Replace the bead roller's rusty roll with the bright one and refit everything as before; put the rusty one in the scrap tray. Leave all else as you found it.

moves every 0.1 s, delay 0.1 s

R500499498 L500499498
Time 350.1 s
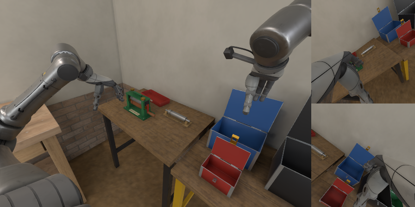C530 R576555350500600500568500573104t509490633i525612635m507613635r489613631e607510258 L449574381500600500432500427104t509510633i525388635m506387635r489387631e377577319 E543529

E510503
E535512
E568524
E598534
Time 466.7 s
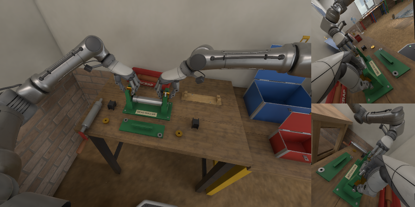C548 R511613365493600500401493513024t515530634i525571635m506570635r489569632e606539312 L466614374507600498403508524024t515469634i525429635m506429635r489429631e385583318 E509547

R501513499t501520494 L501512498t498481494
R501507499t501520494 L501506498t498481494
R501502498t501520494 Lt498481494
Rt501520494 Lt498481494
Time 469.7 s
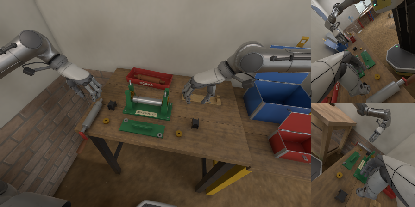C548 R542605347497600500401497516042t514521634i525579635m506580636r489581631e632531289 L425606355503600500403503523047t513481634i525417636m507417636r488417631e357568290 E509547

R507542494500501498500e500519504 L488539493500500502500
R504532497 L495530496500500502500
R502518499 L499517498
hold
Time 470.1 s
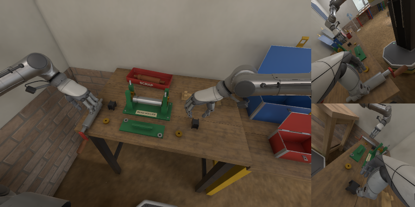C548 R546623344500600500402500518042t514521634i525579635m506580636r489581631e633539290 L418623352501600499402501522047t513481634i525417636m507417636r488417631e355573284 E509547

hold
hold
L501499499
hold
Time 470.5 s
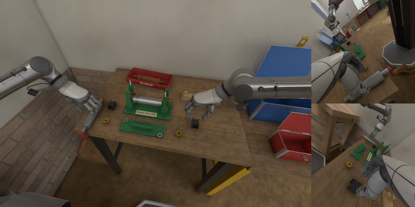C548 R546624345500600500402500518042t514521634i525579635m506580636r489581631e633540290 L418625352500600500402500522047t513481634i525417636m507417636r488417631e355574284 E509547

hold
R501500499
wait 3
R500499499t500499500i500502501m500501500
Rt499492501i500511502m500506501r500492498
Rt497481501i500522501m500517501r499473483
Rt496473499i500524499m500526500r500463461
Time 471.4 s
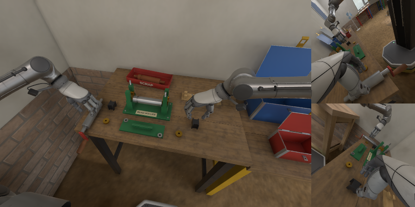C548 R546625345500600500402500518047t513520634i525583637m507581636r489579630e633540290 L418625352500600500402500522047t513481634i525417636m507417636r488417631e356574284 E509547

Rt496477498i500521498m500526499r500474452
Rt498486498r501490463
hold
Rr501499493
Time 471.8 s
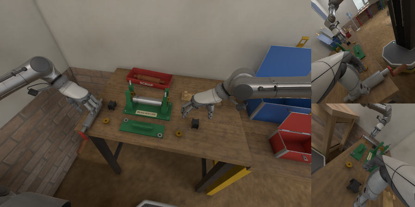C548 R546625345500600500402500518104t509491633i525611635m507611636r488543581e633540290 L418625352500600500402500522047t513481634i525417636m507417636r488417631e356574284 E509547

Ri500499500r501501495
Rt500503501i500494501m500496500 L500505499
Rt501507501i500491501m500493500r500501498 L500515499
Rt502510501i500489500m500490500 L500522499
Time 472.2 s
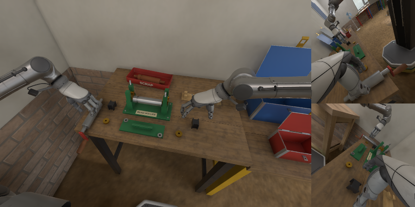C548 R546625345500600500402500518104t509490633i525609635m507612636r490543572e633540290 L418626352500600500402500522047t513481634i525417636m507417636r488417631e356574284 E509547

Rt502511500i500490500m500490500 L500524499
Rt501509500i500490500m500489500 L501520499
Rt501508500i500490500m500489500 L501515498t500499500i500501500m500501500
Rt501509500i500489500m500489500 L501509498t501496500i500504500m500505500r500503500
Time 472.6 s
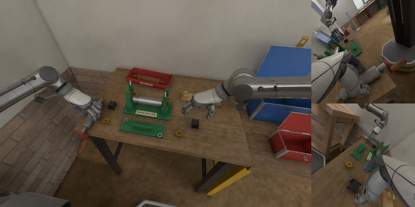C548 R546625345500600500402500518078t511504634i525596636m507599636r489544571e633540290 L418635352500600499402500522047t513481634i525417636m507417636r488417631e357580283 E509547

Rt502509500i500490500m500489500 L500503499t501493500i500508500m500508500r500507500
Rt501509500i500495500m500489500 Lt502490500i500510500m500510500r500510500
Rt502509500i500495500m500495500 L501499499t502489500i500511500m500511500r500511500
Rt501508500i500496500m500495500 Lt500499500i500502499m500501499r500507500
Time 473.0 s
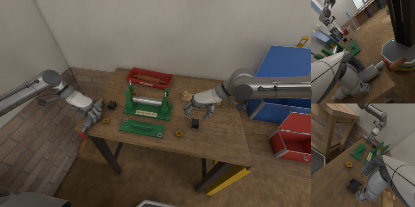C548 R546625345500600500402500518054t513514634i525584636m506585636r489544571e633540290 L418638352500600500402500522034t514474634i525424636m507424636r488424631e357581283 E509547

Rt500510499i500492499m500494499r500500499 Lt501484495i499510497m500505497r500502499
Rt500499500i500498500m500498500r500499500 Lt504466486i498518493m499509495r500505498
Rt500499500r500500501 Lt505456480i497524491m499513495r500506498
Rt500498500r500500501 Lt505459481
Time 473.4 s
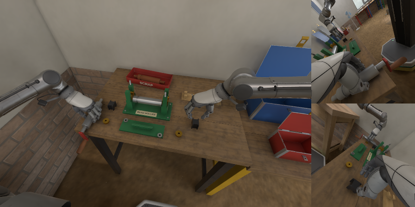C548 R546625345500600500402500518038t514523634i525577635m506578635r489543571e633540290 L418639352500600500402500522029t515472634i525427635m507427635r488427631e357581283 E509547

Rt500501500 Lt505458481i498526491m500514495
Lt505459481
Lt504459481
Lt504459481
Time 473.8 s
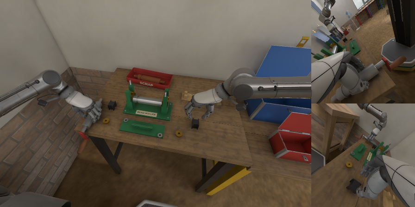C548 R546624345500600500402500518042t514522634i525579636m506580636r489543572e633540290 L418639352500600500402500522027t515471633i526427635m507427635r488427631e357581283 E509547

R501499498 L500496499t504459481
Lt504459481
Lt504458481
Lt505458481
L501496498t505458481
L501493498t505458481
L501481499t505458481
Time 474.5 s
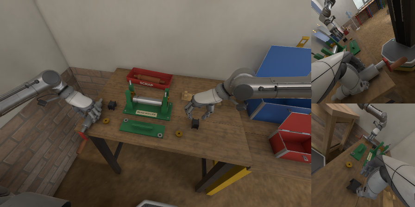C548 R546624344500600500402500518041t514522634i525579636m506580636r489543572e633540290 L418639352500600500402500522027t515471634i526427635m507427635r488427631e357581282 E509547

L501467499t505458481
L502455499t505458481r500507498e495476505
L502446498501498500500t505458481
L503445499500491500500t505458481
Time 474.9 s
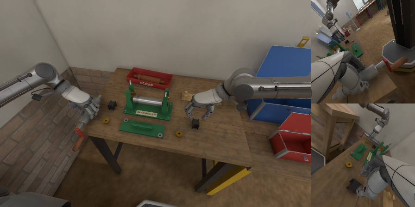C548 R546624344500600500402500518041t514522634i525579636m506580636r489543572e633540289 L418628351500600500402500522028t515471634i526427635m507427635r488426631e356575283 E509547

L505449500500485500500t505458481
L508452501500482500500t505458481
L512452502500482500500t505458481
L518454502500482500500t505458481
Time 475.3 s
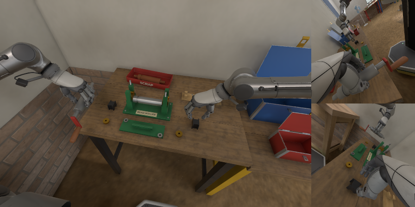C548 R546624344500600500402500518041t514522634i525579636m506580636r489543572e633540289 L420608352500600500400500503028t515471634i526427635m507427635r489426631e353562280 E509547

L523456503500481500500t505458481
L527460505501481499500t505458481
L530463506501482499500t505458481
L535468506500482499500t505458481
